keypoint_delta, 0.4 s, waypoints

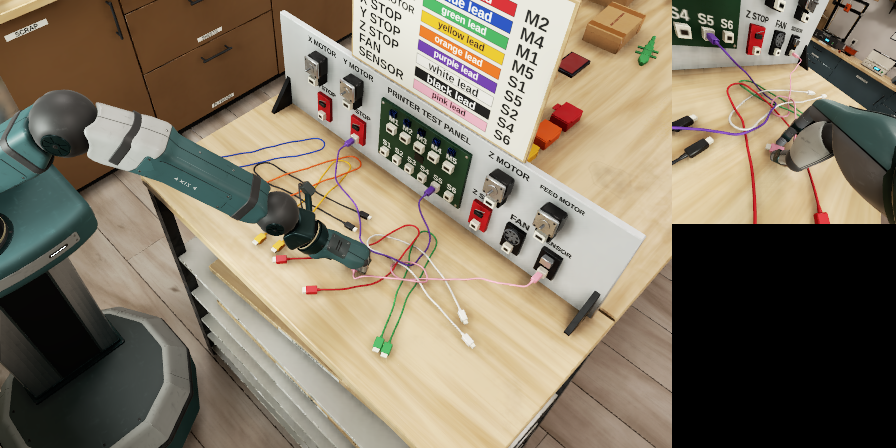R 29 993 681, 13 95 28, 91 -1 -41, 0, tips 14 36 124, 16 59 126, 6 44 66. Base. Camera 1009, -1 78 62, 100 1 0

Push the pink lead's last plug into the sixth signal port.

R478517483557473535545473532t503505499i501494498m500500500 B500500500
